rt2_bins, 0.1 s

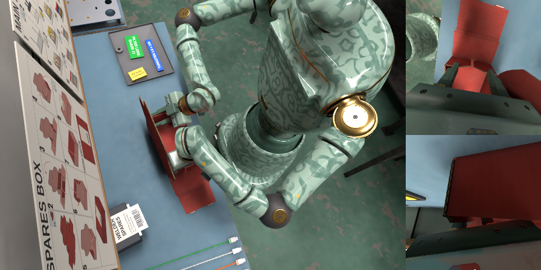R 558 -33 41, 73 -14 -67, -2 97 -23, 26. L 516 163 72, 1 0 -100, 99 12 1, 65. Base. Camera 649 414 993, -22 -34 -92, -94 31 11

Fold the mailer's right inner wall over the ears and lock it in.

0 128 128 128 128 128 128 202 128 128 128 128 128 128 103 128 128 128
